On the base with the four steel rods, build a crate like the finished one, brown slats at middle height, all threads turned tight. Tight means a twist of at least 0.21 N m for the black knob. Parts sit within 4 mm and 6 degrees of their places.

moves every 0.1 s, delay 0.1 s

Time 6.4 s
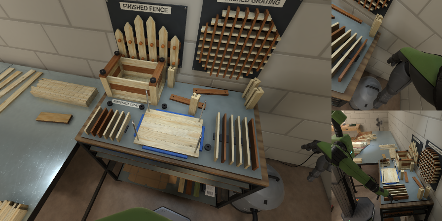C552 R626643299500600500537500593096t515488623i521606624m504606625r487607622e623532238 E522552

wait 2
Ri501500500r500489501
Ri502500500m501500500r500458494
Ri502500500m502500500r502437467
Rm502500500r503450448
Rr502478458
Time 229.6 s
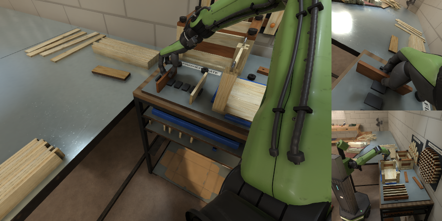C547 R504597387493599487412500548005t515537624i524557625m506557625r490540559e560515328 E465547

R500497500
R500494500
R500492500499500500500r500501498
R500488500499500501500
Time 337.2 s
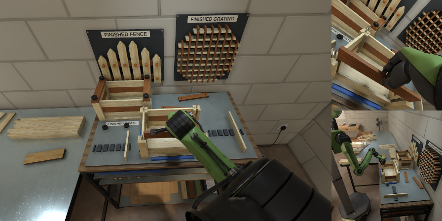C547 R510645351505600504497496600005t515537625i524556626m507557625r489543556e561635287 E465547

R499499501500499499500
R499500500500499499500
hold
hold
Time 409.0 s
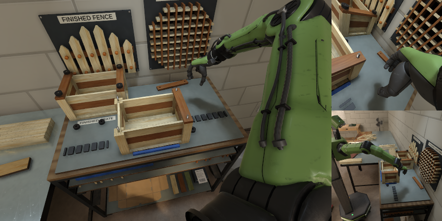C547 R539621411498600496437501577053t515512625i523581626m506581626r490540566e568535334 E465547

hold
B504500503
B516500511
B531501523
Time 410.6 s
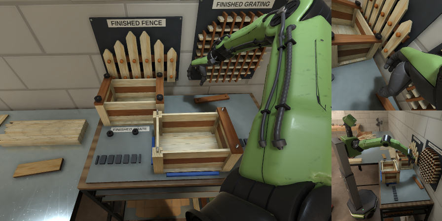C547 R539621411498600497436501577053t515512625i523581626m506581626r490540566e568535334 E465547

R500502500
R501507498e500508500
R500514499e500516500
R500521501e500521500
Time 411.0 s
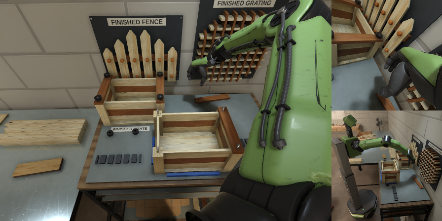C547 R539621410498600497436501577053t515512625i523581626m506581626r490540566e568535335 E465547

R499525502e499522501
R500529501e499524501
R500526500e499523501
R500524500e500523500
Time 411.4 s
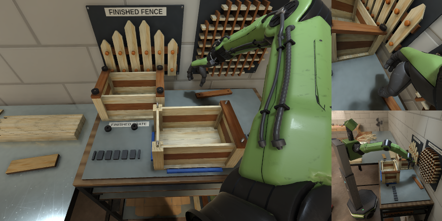C547 R539623410499600497437502577053t515512625i523581626m506581626r490540566e568535334 E465547

R499522501e500522500
R499523501e500522500
R500524501e500523500
R500524500e500523500
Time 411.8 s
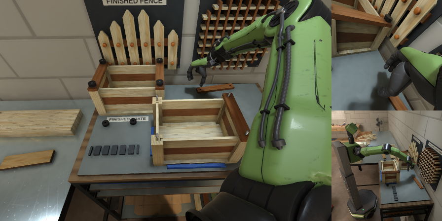C547 R539623410499600497437502577053t515512625i523581626m506581626r490540566e568535334 E465547

R500523501e500522500
R499523501e500522500
R499522501e500522500
R500520501e500522500
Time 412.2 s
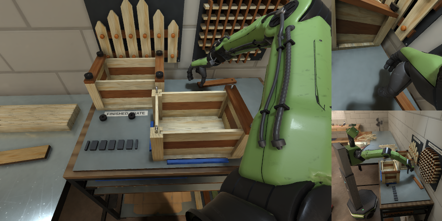C547 R539622410498600497437502577053t515512625i523581626m506581626r490540566e568535334 E465547

R500516501e501520499
R500510500e501512499
hold
hold
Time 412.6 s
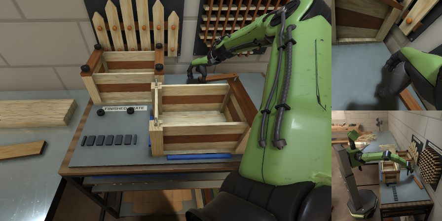C547 R539621411498600496436501577053t515512625i523581626m506581626r490540566e568535334 E465547

hold
hold
hold
R501498501500502501500
R503496502499505503500
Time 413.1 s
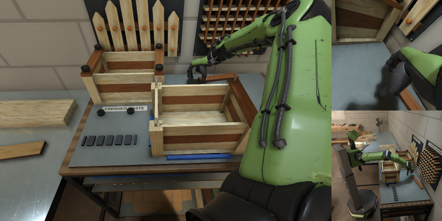C547 R539621411497600496437501578053t515512625i523581626m506581626r490540566e568535334 E465547

R505494503499508506500
R507493503498510508500
R508492504498512509500
R509491505498513510500
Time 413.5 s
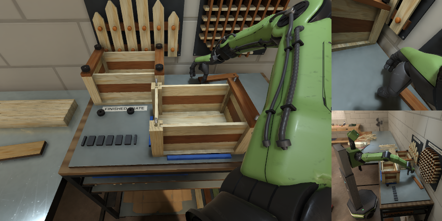C547 R541618412488599495447498585053t515512625i523581626m506581626r490540566e571536333 E465547

R509493507498514509500
R509496509498515507500
R507504514501514501500
R504513517503512495500
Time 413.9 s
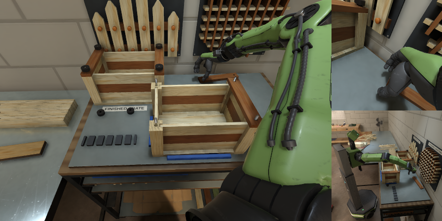C547 R545617417476597498469494595053t515512625i523581626m506581626r490540566e573537332 E465547

R502515516503510493500
R502513513503507493500
R503509509502504495500
R503507505501502497500
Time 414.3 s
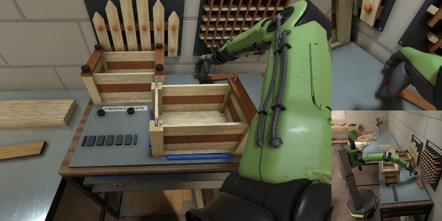C547 R547622422485599504479493598053t515512625i523581626m506581626r490540566e567538336 E465547

R502505504501502497500
R501504503
R500502502500501499500
hold
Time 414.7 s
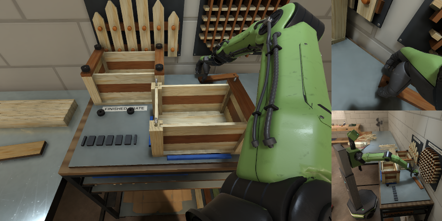C547 R547624424488599505481493598053t515512625i523581626m506581626r490540566e565539337 E465547

hold
R500500500
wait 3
R501500499
hold
hold
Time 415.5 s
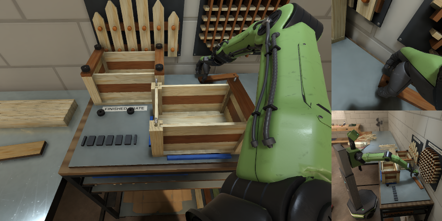C547 R548624424488599505481493598053t515512625i523581626m506581626r490540566e565539337 E465547

hold
R502503501500500498500
R504506502500500497500
R505508503500500496500
R506509503500501496500
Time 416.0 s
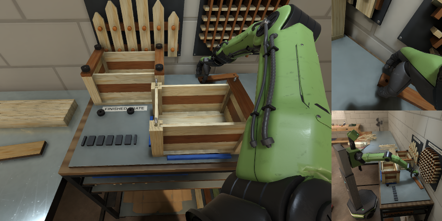C547 R549626424491600505481494598053t515512625i523581626m506581626r490540566e563541338 E465547

R506509502500501496500
R505507502500500497500
R503504501500500498500
hold
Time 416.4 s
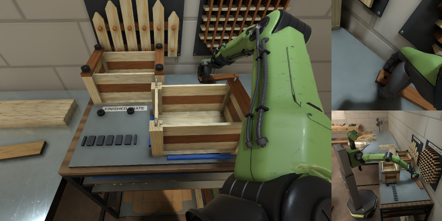C547 R551629425496600504481495598053t515512625i523581626m506581626r490540566e562542339 E465547

hold
Rt500504500i500496500m500495500
Rt500505500i500495500m500494500
Ri500495500m500494500
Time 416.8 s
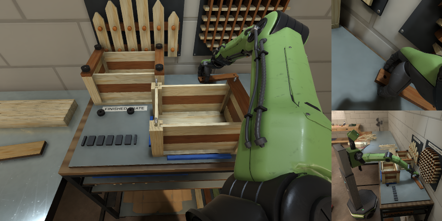C547 R552629425496600504481495598049t515514625i523578626m506577626r490540566e561543339 E465547

Rt500505500i500494500m500494500
Rt500505500i500494500m500494500
Ri500494500m500494500
Rt499505500i500494500m500494500
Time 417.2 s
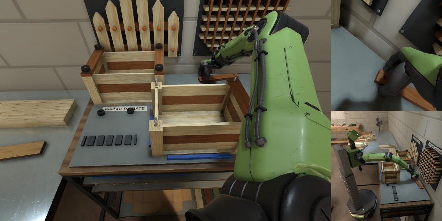C547 R552629425497600504481495598038t516517625i523570626m506570626r490540566e561543339 E465547

Rt499506500i500494500m500494500
Rt500501499i500494499m500499499
Rt500506499i500498499m500497499
Rt500512498i500496499m500495498r500500498
Rt501518497i499494498m500493497r500500497
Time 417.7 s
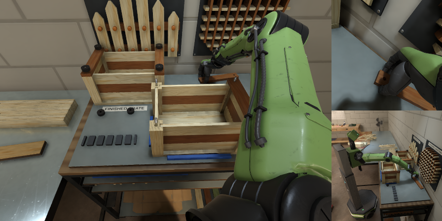C547 R551629425497600504481495598035t515517625i524567625m506567626r490540566e561543339 E465547

Rt501518497i499493498m500492497r500500497
Rt501518497r500500497
Rr500500497
Rr500500497
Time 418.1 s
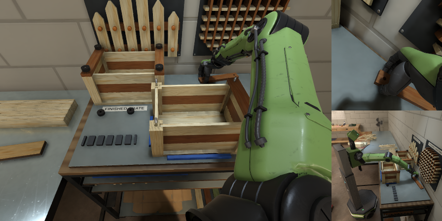C547 R552629425497600504481495598033t515518625i524566625m507567625r490540562e561543339 E465547

Rr500500497
R499500500
R494500498501500501500r500501498
R489500495501500502500
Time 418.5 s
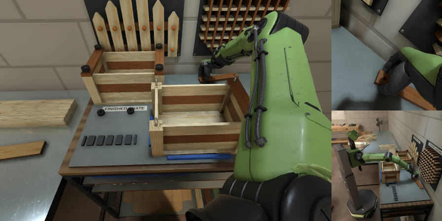C547 R551629425496600504481495598033t515518625i524566625m507567625r490540559e562542339 E465547

R485501492500500503500
R484501491500500503500t503517496i499493498r500501498
R483501491500499503500
R483501491501500503500
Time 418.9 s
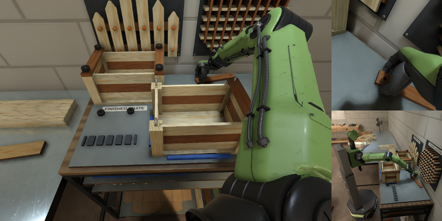C547 R545629423492600505481494598033t514519624i524567625m507567625r490542557e562540338 E465547

R483501491501500503500t503517497i499492498r499502499
R483501490501500503500
R484501491500500503500
R486501492500500502500t503512498i499494498m499493498
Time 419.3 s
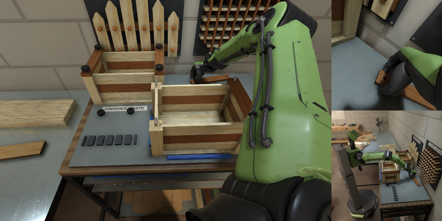C547 R538629419488599506481491598033t514519624i524567625m507567625r489544555e562538338 E465547

R492501495t501504500i500498500m500498500r500499500
Rt500499500i500501500m500501500
Rt500498500i500502500m500502500
Rt500496500i500503500m500503500
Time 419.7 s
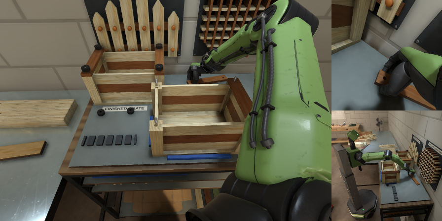C547 R535629418487599506481491598035t514518624i524568626m507569626r489543555e561537338 E465547

Rt501495500i500504500m500504500
Rt501488500i500513499m500513499r501499505
Rt501487500i500511499m500511499r501498507
Rt501487500i500507500m500507499r500498508
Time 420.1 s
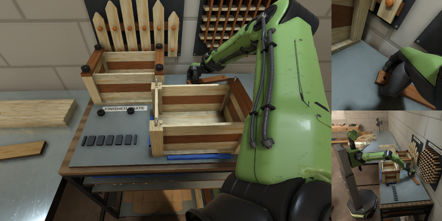C547 R535629418487599506481491598049t514514624i524578625m507578626r490542558e562537338 E465547

R500502498500500500500t501490500r500499505
Rr500500504
Rr500500502
hold
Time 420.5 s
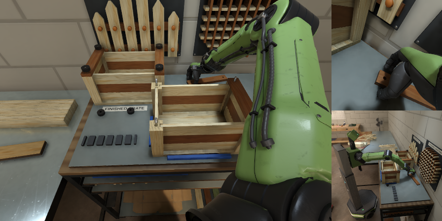C547 R535629418487599506481491598061t515506624i524581626m507582625r490540566e562537338 E465547

hold
R504502499499498499500t501497501
R508502501498496498500
R515501503498497497500t499499501
R521500504499498497500t498501500
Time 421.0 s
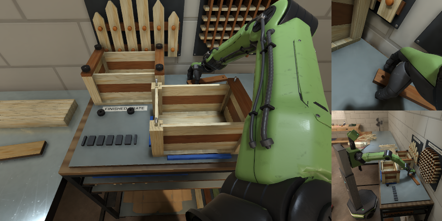C547 R539629419489599504477494597063t517503625i524581626m507582625r490540566e562538338 E465547

R525500504t497503500
R526500505501500497500t498503500
R526501506501500496500t498504500
R524502505501500496500t499504499
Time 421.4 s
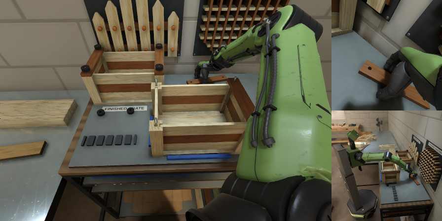C547 R549629421494600504476495597060t515506625i524581626m507582625r490540566e565541337 E465547

R521503505501500496500t499504499
R518503504501500497500t499503499
R511503502501500498500
Rt498501500
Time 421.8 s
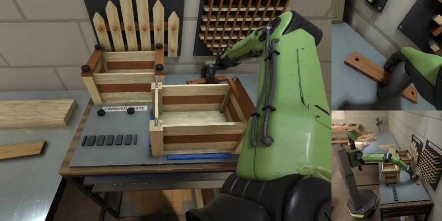C547 R557629423498600505476495597056t517510624i524581626m507582625r490540566e567543337 E465547

Rt497501500
R500503500500500500500t497506500i500496500m500496500
Rt498506501i500495500
Ri500495500m500495501
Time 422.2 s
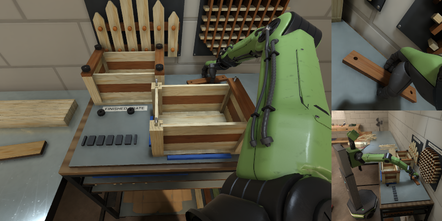C547 R557629423498600504476495597052t516511624i524578626m507579625r490540566e567543337 E465547

Ri500495500m500495500
Rt499505500i500495500m500495500
Ri500494500m500495500
Ri500494500m500495500
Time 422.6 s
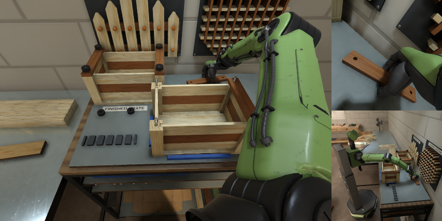C547 R557629423498600504476496597046t516512625i524572626m507573625r490540566e567543338 E465547

Ri500494500m500495500
Rt499506500i500494500m500495500
Ri500494500m500495500
Rt499507500i500494500m500495500
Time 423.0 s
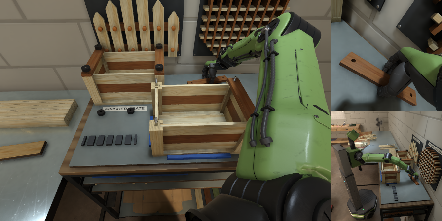C547 R557629423498600504476496597039t516512625i524565626m507567625r490540566e566543338 E465547

Ri500493500m500495500
Rt499504499i500499499m500495500
Rm500495500
Rt499507499i499495499m500499499
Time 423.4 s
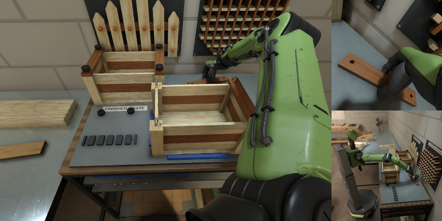C547 R557629423498600504476496597036t516512624i524563625m507562626r490540566e566543337 E465547

Rt499513499i499492499m499498498r500500499
Rt500518498i499491498m499496497r500500497
Rt500519498m499495498
Rr500500497
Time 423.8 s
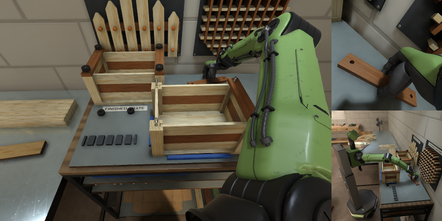C547 R557629423498600504476496597034t516512624i525560626m506562624r490540563e567543337 E465547

Rt500518498r500500497
hold
Ri498492498r500501497
hold
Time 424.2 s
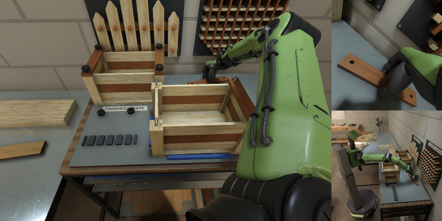C547 R557629423498600504476496597034t516512624i525560626m506561625r490540560e567543337 E465547

R500502499
R500499498501500502500r500501497
R500496497500500504500
R501491496499500505500
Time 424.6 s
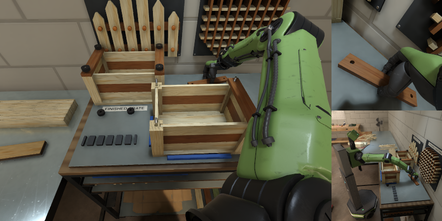C547 R557629422495600504476495597033t515513624i524561626m506562625r490542557e568542336 E465547

R500486496499499506500
R496481494499497507500
R490477492498494508500
R480472489497490509500
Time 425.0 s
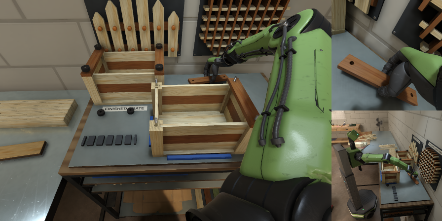C547 R556623420487599502474494596033t515513624i524561626m506562625r490542556e572541334 E465547

R470467486498487510500t502517498i498490497r500501500
R465464483499485509500
R465464481499484508500
R466464480500484508500
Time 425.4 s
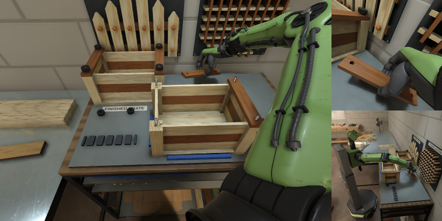C547 R543609414474596496456492589033t515513625i524561626m506562625r490543556e576536330 E465547

R468463479502484508500
R471464478503483507500
R473466477505483505500
R473471478507483503500
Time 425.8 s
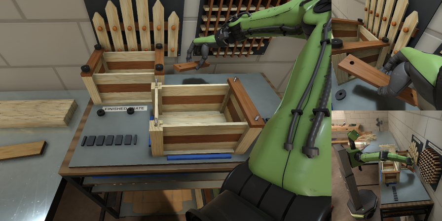C547 R528592404466594491434483573033t515513625i524561626m506562625r490543556e579529326 E465547

R475476481508485501500
R485486488505491500500
R495495495
hold
